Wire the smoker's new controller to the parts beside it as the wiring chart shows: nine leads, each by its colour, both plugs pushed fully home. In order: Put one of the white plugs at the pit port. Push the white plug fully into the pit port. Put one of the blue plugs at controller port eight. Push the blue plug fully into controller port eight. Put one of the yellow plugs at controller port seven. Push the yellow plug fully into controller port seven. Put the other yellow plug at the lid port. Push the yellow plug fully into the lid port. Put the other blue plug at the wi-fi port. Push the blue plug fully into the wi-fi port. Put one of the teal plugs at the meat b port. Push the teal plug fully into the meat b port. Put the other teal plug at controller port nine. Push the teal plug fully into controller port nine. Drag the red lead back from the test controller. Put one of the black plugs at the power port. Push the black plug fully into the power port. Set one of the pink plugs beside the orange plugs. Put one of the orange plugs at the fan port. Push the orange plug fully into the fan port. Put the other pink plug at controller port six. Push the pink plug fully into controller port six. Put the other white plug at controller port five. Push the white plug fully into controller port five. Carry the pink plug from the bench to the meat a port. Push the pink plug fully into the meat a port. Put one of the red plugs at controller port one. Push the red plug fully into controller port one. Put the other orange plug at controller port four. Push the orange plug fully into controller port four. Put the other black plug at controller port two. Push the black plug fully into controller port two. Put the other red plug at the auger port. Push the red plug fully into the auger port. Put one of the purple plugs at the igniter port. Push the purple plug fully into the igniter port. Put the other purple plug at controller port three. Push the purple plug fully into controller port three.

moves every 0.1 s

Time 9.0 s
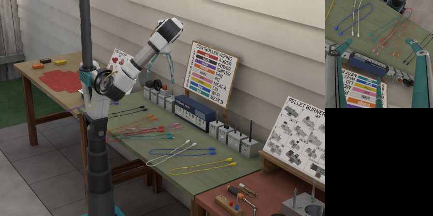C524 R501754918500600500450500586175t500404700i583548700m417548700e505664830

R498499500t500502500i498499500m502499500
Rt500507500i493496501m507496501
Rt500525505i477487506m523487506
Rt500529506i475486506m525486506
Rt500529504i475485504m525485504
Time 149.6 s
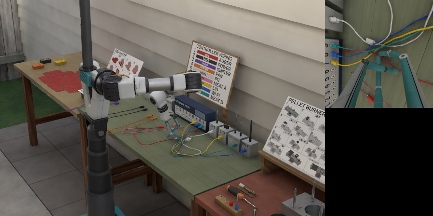C524 R521840896541591509411542481031t500553654i509501699m496501699e534728827

R490499499
R482498498500501500500
R473498497500502500500
R468498496500503500500
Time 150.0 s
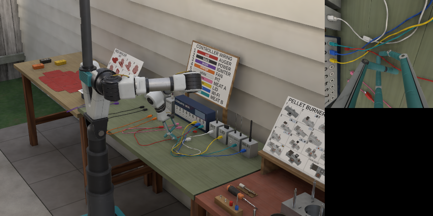C524 R516840895541591509411542482031t500553654i509501699m496501699e534728828

R466498495500503500500e497505518
R466498495500503500500e496505520
R466497496500503500500e496506520
R466497496499503500500
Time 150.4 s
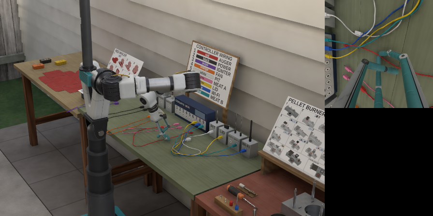C524 R506839893542591507411542485031t500553654i509501699m496501699e533730835

R470498497499503500500
R476498497
R484498498
hold
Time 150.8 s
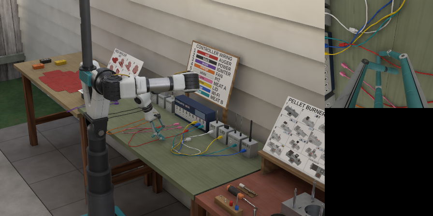C524 R500839892542591506410542486031t500553654i509501699m496500699e532733840

Ri494501499
hold
hold
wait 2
R489500499500501500500
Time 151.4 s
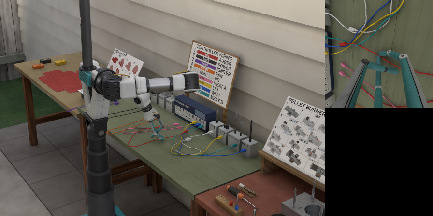C524 R499839892542591506410542486031t500553654i509501699m496500699e532733840

R480500498
R470499498501502500500e494510520
R465499497501503499500e493511526
R463499497500504499500
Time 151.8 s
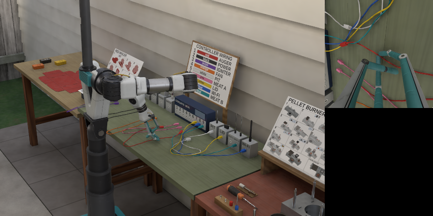C524 R491839891542591506410542489031t500553654i509501699m495500699e530736846

R462499497500504500500
R462499497500504500500
R463499497
R467499497500503500500
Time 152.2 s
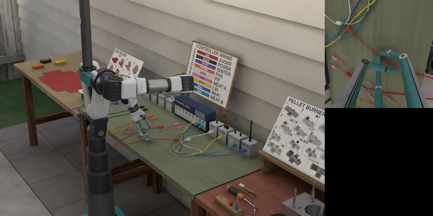C524 R479839890542591504410542492031t500553654i509501699m496500699e526742855

R474499498
R483499498
R491499499
hold
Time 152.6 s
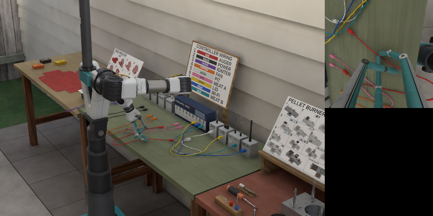C524 R474839890542591503410542493031t500553654i509501699m496500699e524745860

hold
hold
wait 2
R491500501
R483501501
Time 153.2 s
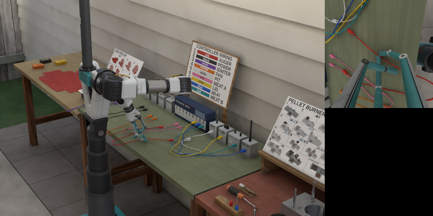C524 R474839889542591503410542493031t500553654i509501699m496500699e523746861

R479501501e489508518
R480500501
R486500501
hold
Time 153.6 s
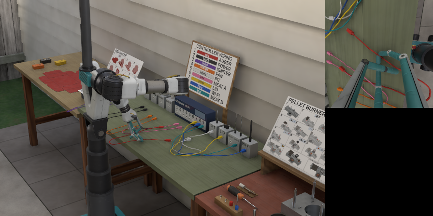C524 R468840890542591503410542493031t500553654i509501699m496500699e520748866

hold
hold
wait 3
Ri507508500m491507500
Rm490508500
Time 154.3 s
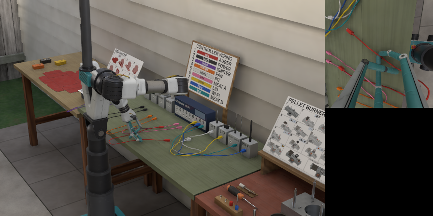C524 R468840890542591503410542493033t500553654i509502699m495502699e520749867

Rm490507500
hold
hold
hold
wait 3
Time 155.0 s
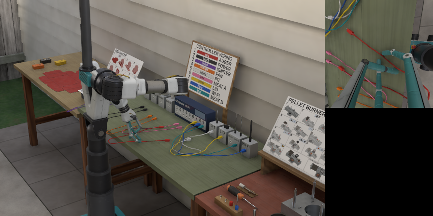C524 R468840890542591503410542493046t500553654i516509699m485509699e520749867

R498493500
R498485500
R497475500
R495467500
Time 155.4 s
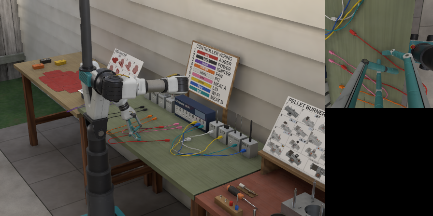C524 R467835890542591503409542493046t500553654i516509699m485509699e520747867

R492462500
R489460500e495470512
R487463500e492462517
R487469500e490466517
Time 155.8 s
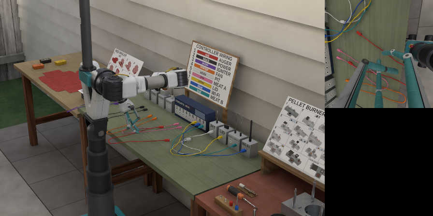C524 R465824890542591504410542494046t500553654i516509699m485509699e519739870

R490480500
hold
R497496500
hold
